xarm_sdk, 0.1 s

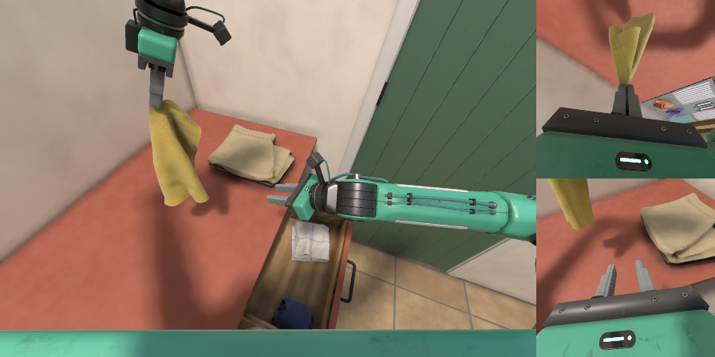R 483 -22 993, 46 73 -50, 84 -54 0, 33. L 515 210 1242, -8 40 -91, -97 -22 -1, 2. Base. Head 0 48. Camera 134 0 1444, 67 0 -75, 0 -100 0
right.set_servo_cartesian([482.9, -22.0, 993.3, -180.0, -59.8, 57.5])
right.set_gripper_position(255)
left.set_servo_cartesian([514.6, 209.6, 1242.0, -179.3, 23.9, -76.8])
left.set_gripper_position(14)
base.move(0.0, 0.0, 0.0)
head.move(-0.1, 48.1)

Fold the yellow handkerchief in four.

right.set_servo_cartesian([483.1, -21.3, 993.5, -180.0, -59.8, 57.6])
left.set_servo_cartesian([513.9, 209.2, 1242.3, -179.3, 23.9, -77.9])
left.set_gripper_position(0)
base.move(0.0, -0.1, 0.0)
head.move(-0.2, 48.1)
